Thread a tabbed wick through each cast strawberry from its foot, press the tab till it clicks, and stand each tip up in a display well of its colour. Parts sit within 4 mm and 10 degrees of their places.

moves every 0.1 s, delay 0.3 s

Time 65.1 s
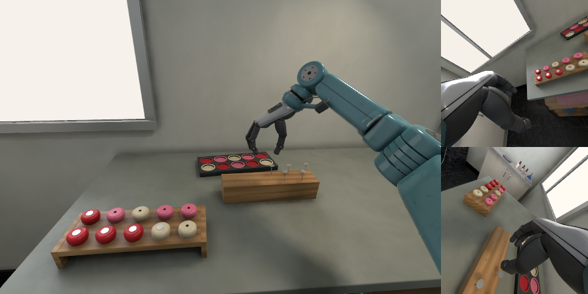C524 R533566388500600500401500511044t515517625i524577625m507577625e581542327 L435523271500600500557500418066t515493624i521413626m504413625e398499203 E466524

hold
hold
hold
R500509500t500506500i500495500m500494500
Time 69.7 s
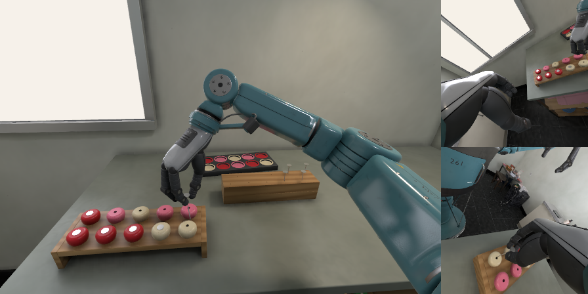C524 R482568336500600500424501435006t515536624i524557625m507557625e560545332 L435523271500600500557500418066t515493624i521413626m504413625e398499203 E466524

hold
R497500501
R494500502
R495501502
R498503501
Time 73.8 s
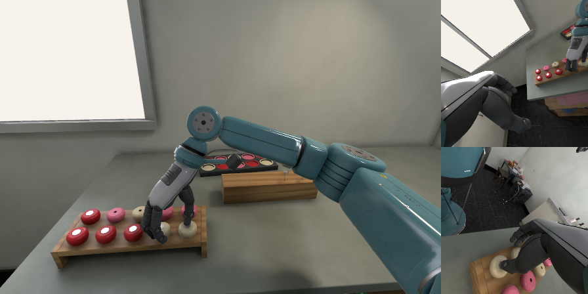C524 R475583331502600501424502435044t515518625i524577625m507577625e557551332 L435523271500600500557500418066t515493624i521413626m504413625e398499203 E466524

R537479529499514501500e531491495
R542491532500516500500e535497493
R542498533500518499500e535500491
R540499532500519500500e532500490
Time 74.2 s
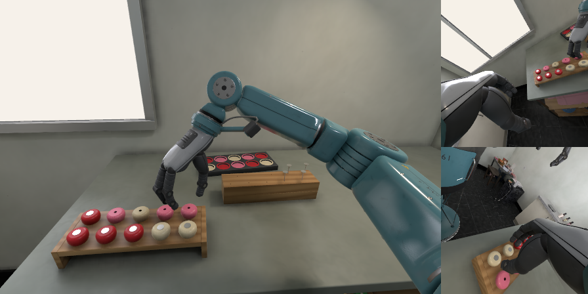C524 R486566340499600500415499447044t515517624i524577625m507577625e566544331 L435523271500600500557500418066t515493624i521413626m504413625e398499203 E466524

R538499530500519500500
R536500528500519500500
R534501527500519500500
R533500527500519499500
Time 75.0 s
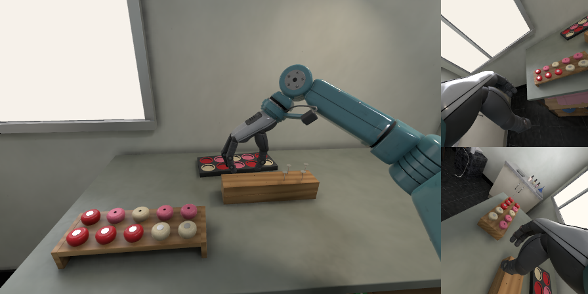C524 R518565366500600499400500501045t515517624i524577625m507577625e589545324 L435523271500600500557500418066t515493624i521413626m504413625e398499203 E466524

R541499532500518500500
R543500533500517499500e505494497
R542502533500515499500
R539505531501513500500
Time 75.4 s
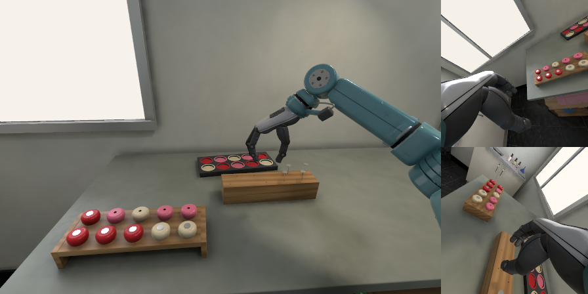C524 R532565377499600500404499526045t515517624i524577625m507577625e593545321 L435523271500600500557500418066t515493624i521413626m504413625e398499203 E466524

R528510523501509500500
R517513514
R508509506500502499500
R502504502
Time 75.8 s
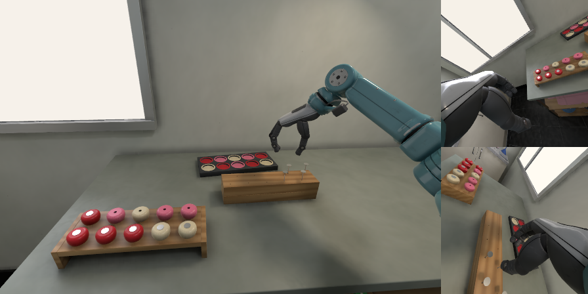C524 R550566391499600500411500546045t515517624i524577625m507577625e594543320 L435523271500600500557500418066t515493624i521413626m504413625e398499203 E466524

hold
hold
R499509500t500503500i500497500m500497500
R499517500t500508500i500492500m500492500
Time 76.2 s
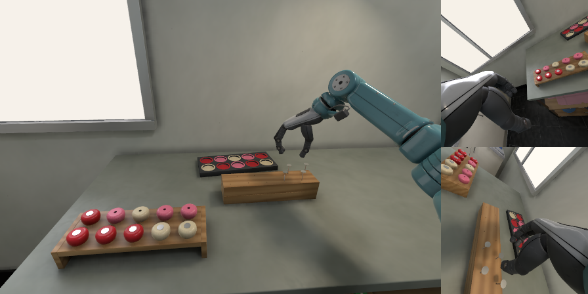C524 R553570394500600500413500549045t515517624i524577625m507577625e594544321 L435523271500600500557500418066t515493624i521413626m504413625e398499203 E466524

R500523500t500512500i500488500m500488500
R500526500t500511500i500488500m500488500
R500523500t500510500i500488500m500488500
R500517500t500509500i500494500m500495500
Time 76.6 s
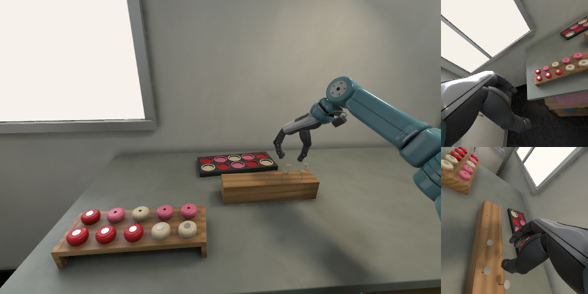C524 R552574394500600500413500549035t515521624i524572625m507572625e594545320 L435523271500600500557500418066t515493624i521413626m504413625e398499203 E466524

R500510500t500503500i500495500m500495500
R500505500t500504500
Rt500501499i500497499m500498499
R500501500t500501500i500499500m500499500
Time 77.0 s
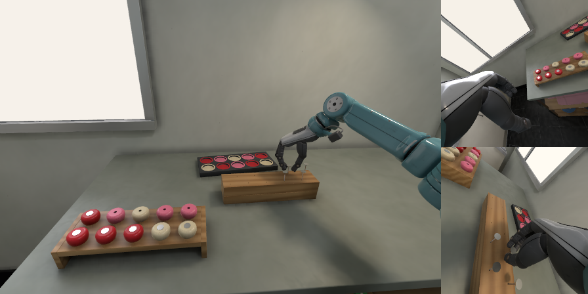C524 R552583394500600500413500549011t515534624i524559626m507560625e596548319 L435523271500600500557500418066t515493624i521413626m504413625e398499203 E466524

Rt500501500
hold
hold
hold
R500493500
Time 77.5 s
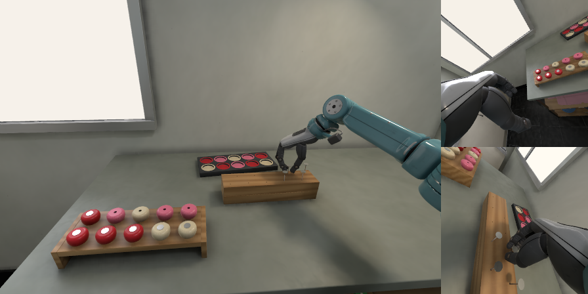C524 R552584394500600500413500549006t516536624i524557626m507557625e597549319 L435523271500600500557500418066t515493624i521413626m504413625e398499203 E466524

R500485500
R500476500
R500470500
R500466500
R498465498
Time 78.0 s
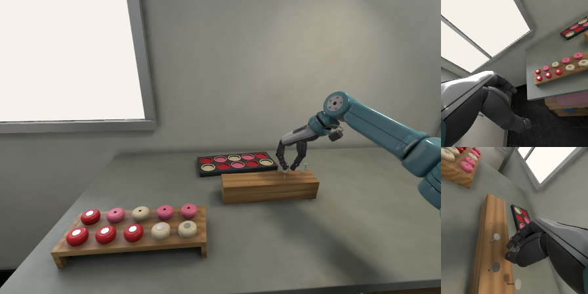C524 R552581394500600500413500549006t516536624i524557626m507557625e596548319 L435523271500600500557500418066t515493624i521413626m504413625e398499203 E466524

R489468493
R477473487e498490500
R465484480
R458494475
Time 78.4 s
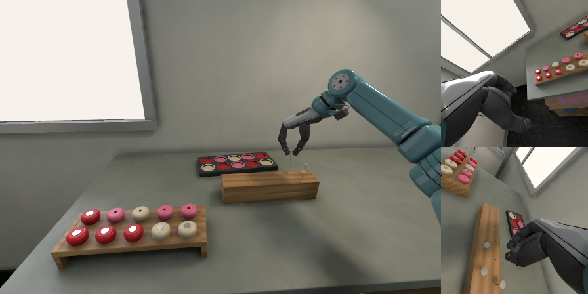C524 R552567393500600500413500549006t516536624i524557626m507557625e593544321 L435523271500600500557500418066t515493624i521413626m504413625e398499203 E466524

R455500473
R454501473
R454500473
R454500473e491497505
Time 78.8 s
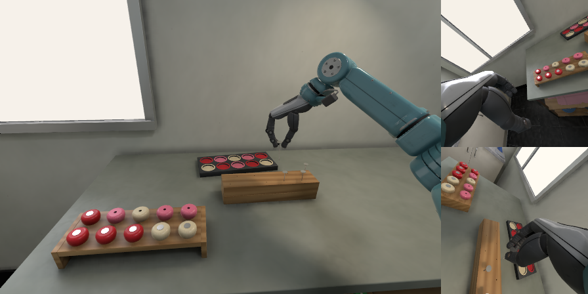C524 R539559385500600500413500549006t516536624i524557626m507557625e593542321 L435523271500600500557500418066t515493624i521413626m504413625e398499203 E466524

R454500474
R455500473
R454501473
R454500474
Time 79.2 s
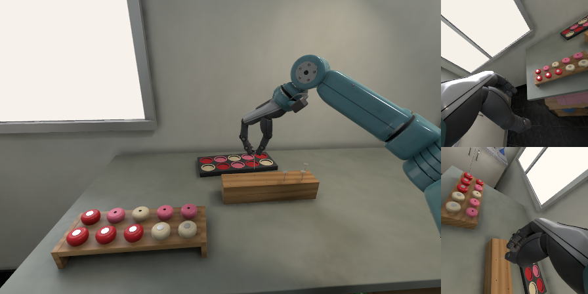C524 R519560373501600500413501549006t516536624i524557626m507557625e590542323 L435523271500600500557500418066t515493624i521413626m504413625e398499203 E466524

R454500473e475493510
R455501473
R460510477501500500500
R467519481
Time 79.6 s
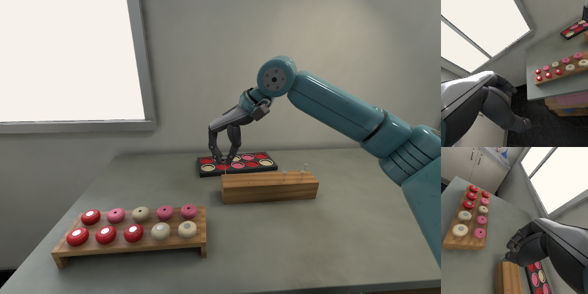C524 R496560360500600500413501549006t516536624i524557626m507557625e578540328 L435524271500600500557500418066t515493624i521413626m504413625e398499203 E466524

R480524488500500501500
R491522495
R498513499
hold
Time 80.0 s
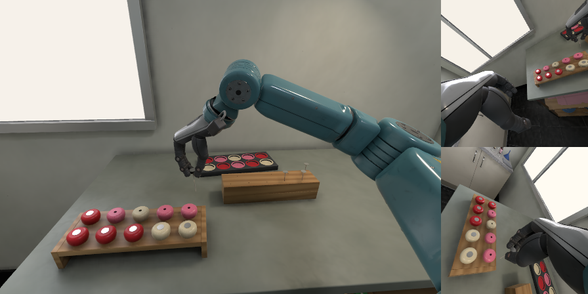C524 R482564351501600501413500549006t516536624i524557626m507557625e571540330 L435523271500600500557500418066t515493624i521413626m504413625e398499203 E466524

hold
R500500500
hold
hold
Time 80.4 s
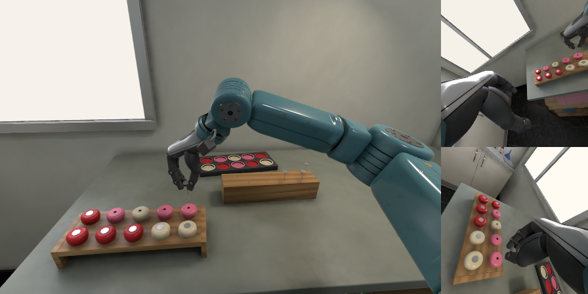C524 R480570349500600500413500549006t516536624i524557626m507557625e570542330 L435523271500600500557500418066t515493624i521413626m504413625e398499203 E466524

R499501498
R498502497
R498502498
R499503500
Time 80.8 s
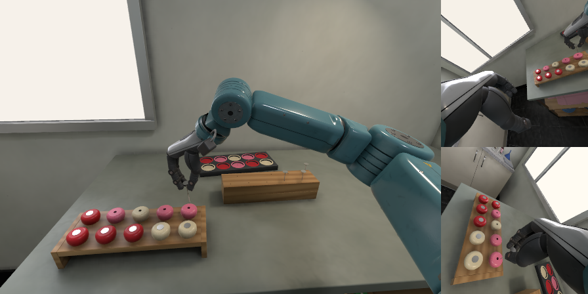C524 R479570349500600500413500549006t516536624i524557626m507557625e570542330 L435523271500600500557500418066t515493624i521413626m504413625e398499203 E466524

R500506500
R500510500
R501513501
R502516502
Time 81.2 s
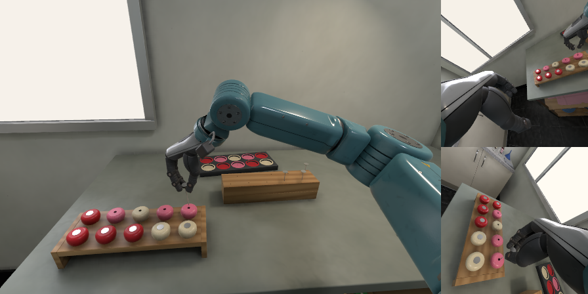C524 R479571349500600500413500549006t516536624i524557626m507557625e570543331 L435523271500600500557500418066t515493624i521413626m504413625e398499203 E466524

R502519503
R502521503
R502518502e504504499
R501514501
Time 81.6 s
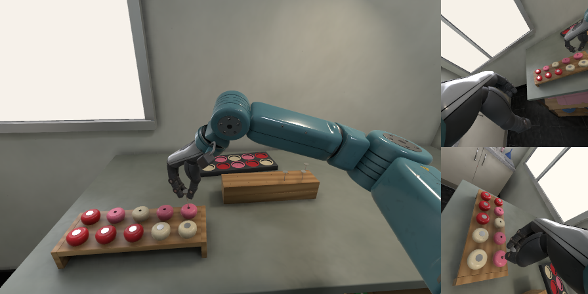C524 R479576349500600500413500549006t516536624i524557626m507557625e571545330 L435523271500600500557500418066t515493624i521413626m504413625e398499203 E466524

R500507500
hold
hold
hold
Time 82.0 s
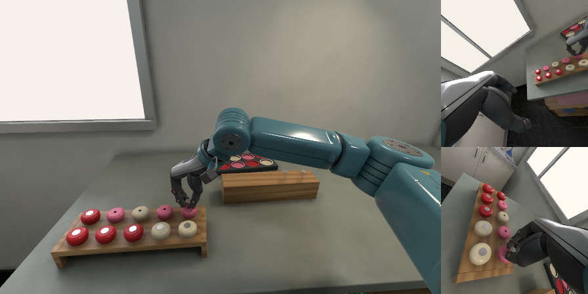C524 R480583350500600500413500549006t516536624i524557626m507557625e573548330 L435523271500600500557500418066t515493624i521413626m504413625e398499203 E466524

R500499500t500495500i500506499m500506500
R500498501t500489500i501514499m500511500
R497497502t500484500i500518499m500516500
R494497503t500485500i500515500m500514500
R490499506
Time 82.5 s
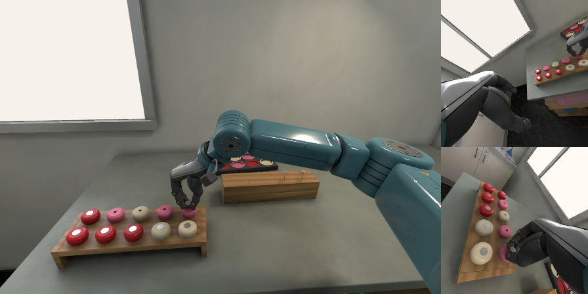C524 R480584350500600500413500549008t516535624i524558625m507558625e573548330 L435523271500600500557500418066t515493624i521413626m504413625e398499203 E466524

R486500508i500503501
R486501508
R489502506
R494505503
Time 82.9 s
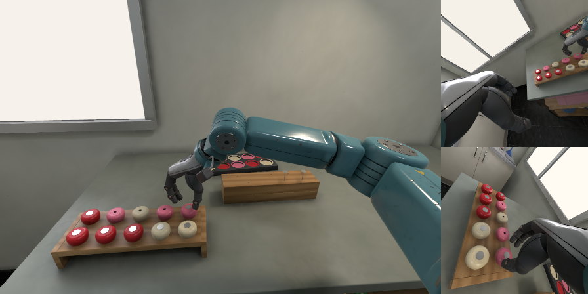C524 R477583351500600500413500549042t515519624i524576625m507575625e570548331 L435523271500600500557500418066t515493624i521413626m504413625e398499203 E466524

R498509501
R500516501
R501523501
R501524500
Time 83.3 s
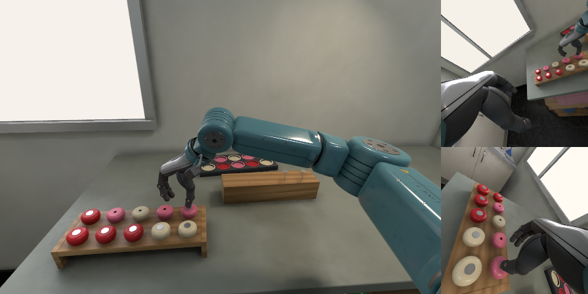C524 R473584354500600500413500549045t515517624i524577626m507576625e565548332 L435523271500600500557500418066t515493624i521413626m504413625e398499203 E466524

R502524501
R502524501t501502501
hold
R502521501t502503502
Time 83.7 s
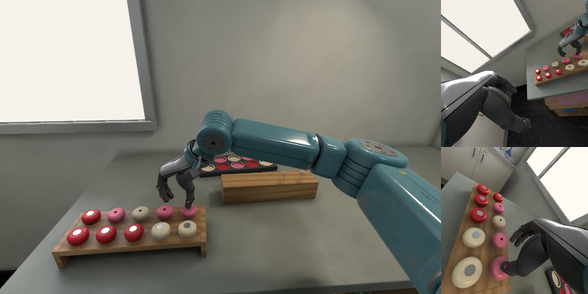C524 R472585355500600500413500549046t514515624i524577626m507576625e564549333 L435523271500600500557500418066t515493624i521413626m504413625e398499204 E466524

R502510502
R502497502
R503480502t502502501e504489499
R506464502502501502500
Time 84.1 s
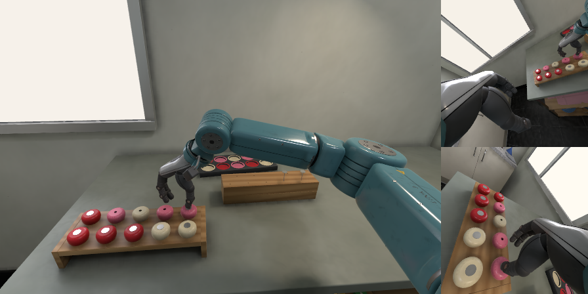C524 R472585354501600499413501549046t514516624i524577626m507576625e564549333 L435523271500600500557500418066t515493624i521413626m504413625e398499204 E466524

R517459505501503501500t500499499
R529465511500504501500
R540477516500505501500t499498499
R546489517500505500500
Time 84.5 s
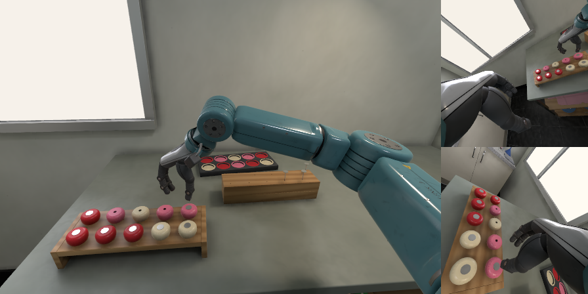C524 R475574355501600500413500550043t516518625i524577626m507576625e566543332 L436523271500600500557500418066t515493624i521413626m504413625e398499203 E466524

R549496518500506500500
R549499519500507500500e534499486
R549500519500508499500e532500485
R549499519500508499500e529503485
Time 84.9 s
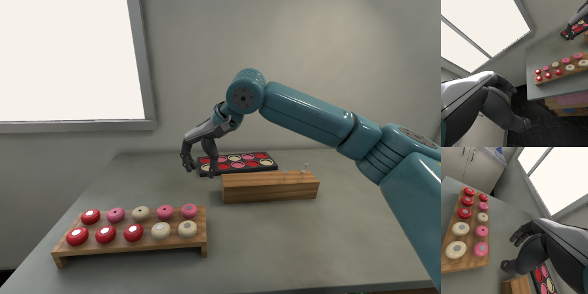C524 R490566361500600500417500555045t515517624i524577626m507576625e576542329 L435523271500600500557500418066t515493624i521413626m504413625e398499203 E466524

R549500519499508500500e526503485
R549499519500508500500
R549499518500507500500
R549500519500506499500
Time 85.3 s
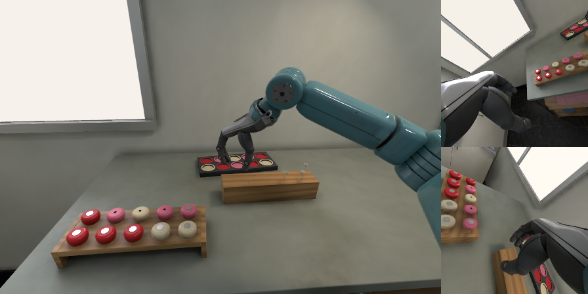C524 R511565369500600500423500564045t515516624i524577626m507576625e590543323 L435523271500600500557500418066t515493624i521413626m504413625e398499203 E466524

R547503519500505499500
R543506517500505500500
R532510512
R519513507
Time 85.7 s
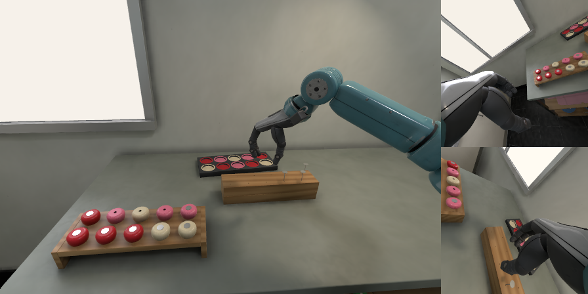C524 R532565378500600500431500572045t515516624i524577626m507576625e599544317 L435523271500600500557500418066t515493624i521413626m504413625e398499203 E466524

R508509503500501499500
R502503501
hold
hold
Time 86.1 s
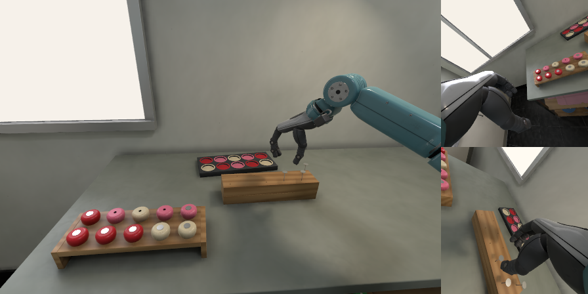C524 R546569383500600500434500575045t515516624i524577626m507576625e604545313 L435523271500600500557500418066t515493624i521413626m504413625e398499203 E466524

R499509500t500506500i500494500m500494500
R499518501t500511500i500488500m500488500
R500524501t500512500i500487500m500488500
R500526500t500511500i500487500m500487500
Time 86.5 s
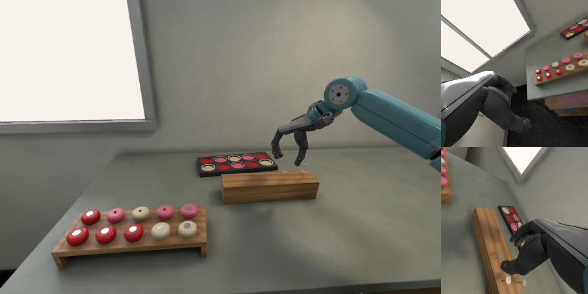C524 R547570383500600500434500575045t515516624i524577626m507576625e604546313 L435523271500600500557500418066t515493624i521413626m504413625e398499203 E466524

R500523500t500510500i500493500m500494500
R500517500t500503500i500494500m500494500
R500510500t500503500
R500505500i499497499m500498499
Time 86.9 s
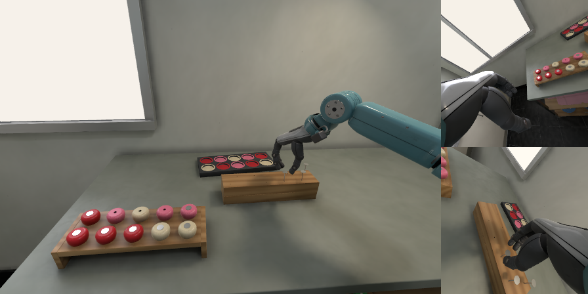C524 R546579384500600500434500575020t515528624i524564626m507563626e606547311 L435523271500600500557500418066t515493624i521413626m504413625e398499203 E466524

Rt500503499i499498499m499498499
R500501500t500501500i500500499m499500500
Rt500502499i500499500m500499500
hold
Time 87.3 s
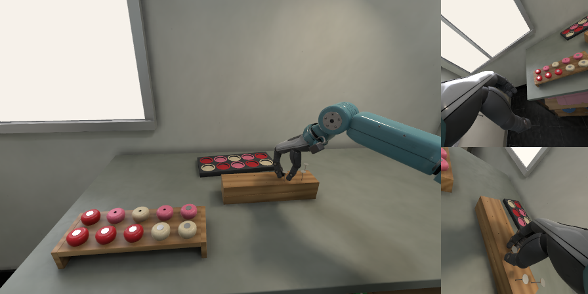C524 R547584384500600500434500575009t515533625i524558626m507558625e606548310 L435523271500600500557500418066t515493624i521413626m504413625e398499203 E466524

Ri500499500
hold
R500499500
R500493500
R500486500
R500477500
R500469500
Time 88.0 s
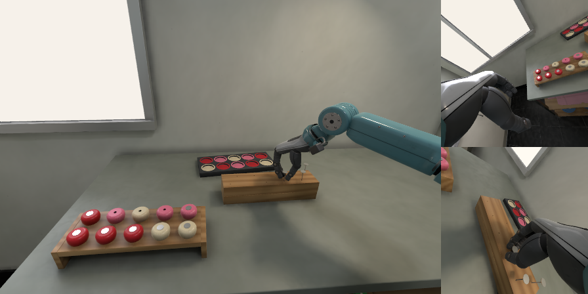C524 R547584384500600500434500575005t516536623i524556625m507557625e606548310 L435523271500600500557500418066t515493624i521413626m504413625e398499203 E466524

R500466500
R498465499
R487467495
R474472489e489491510
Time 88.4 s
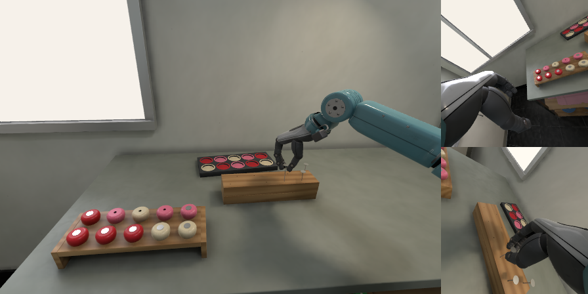C524 R547575384500600500434500575005t516536623i524556625m507556625e605547312 L435523271500600500557500418066t515493624i521413626m504413625e398499203 E466524

R461484484
R453494481
R449500479
R448501479
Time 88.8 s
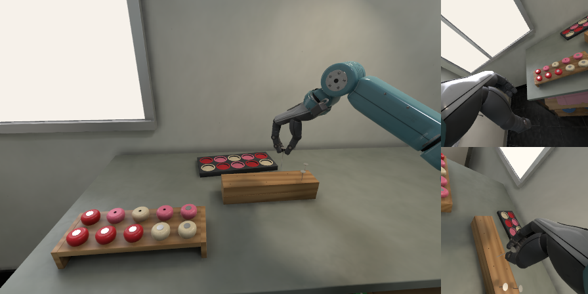C524 R539560380500600500434500575005t516536623i524556625m507556625e599543317 L435523271500600500557500418066t515493624i521413626m504413625e398499203 E466524

R448501479
R449500479e474493514
R450500479500500501500e470491514
R449499478e466492514
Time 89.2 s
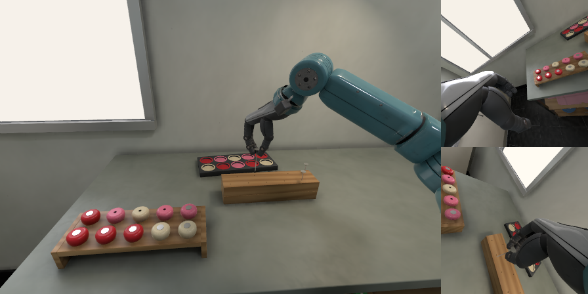C524 R520559372501600500434500576005t516536623i524556625m507556625e592542321 L435523271500600500557500418066t515493624i521413626m504413625e398499203 E466524

R449501478e464494513
R449500479e459494512
R449500479e458491509
R450502480e457494507
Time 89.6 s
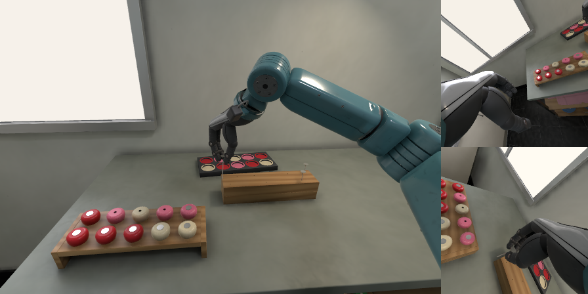C524 R498560363500600500435500576005t516536623i524556625m507556625e579539327 L435523271500600500557500418066t515493624i521413626m504413625e398499203 E466524

R454509481e461499505
R461519484e467504503
R476523490e481508502
R491522495e494508501
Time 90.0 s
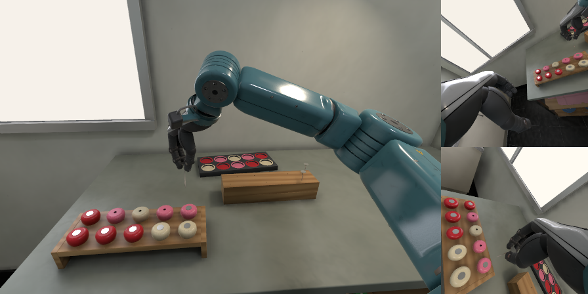C524 R476560353500600500435500576005t516536623i524556625m507556625e561536331 L435523271500600500557500418066t515493624i521413626m504413625e398499203 E466524

R498515499e500507501
hold
hold
hold
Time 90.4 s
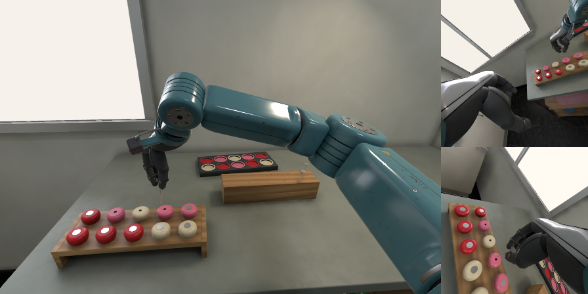C524 R465569348500600500435500576005t516536623i524556625m507556625e552538332 L435523271500600500557500418066t515493624i521413626m504413625e398499203 E466524

hold
hold
R503501504
R506501507
hold
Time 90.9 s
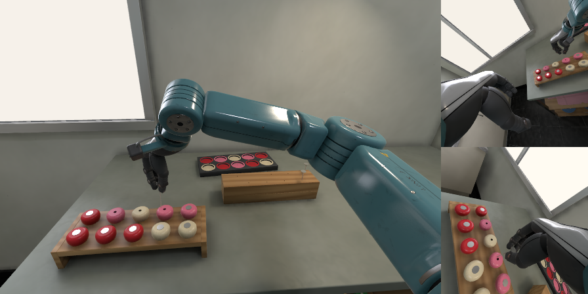C524 R464570348500600500434500576005t516536623i524556625m507556625e552539332 L435523271500600500557500418066t515493624i521413626m504413625e398499203 E466524

hold
hold
R500506500
R500511500500501500500
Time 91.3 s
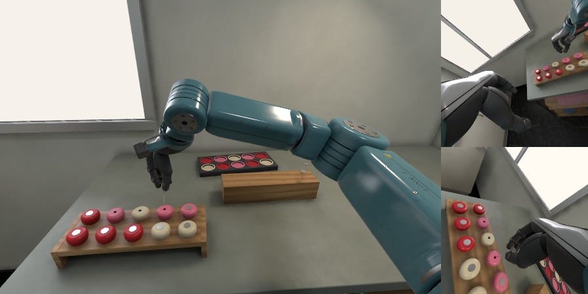C524 R466570350500600500434500575005t516536623i524556625m507556625e553539332 L435523271500600500557500418066t515493624i521413626m504413625e398499203 E466524

R499515499
R499516498
R499519497
R499520497
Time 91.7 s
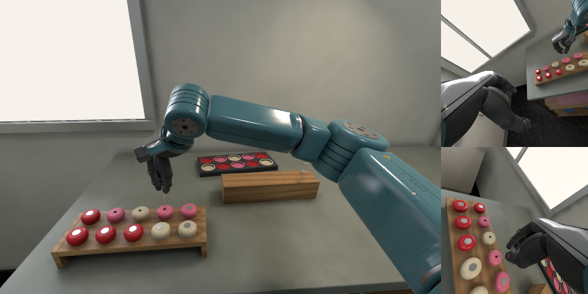C524 R466572350500600500435500576005t516536623i524556625m507556625e554541332 L435523271500600500557500418066t515493624i521413626m504413625e398499203 E466524

R499518497
R499514498
R500508499
hold
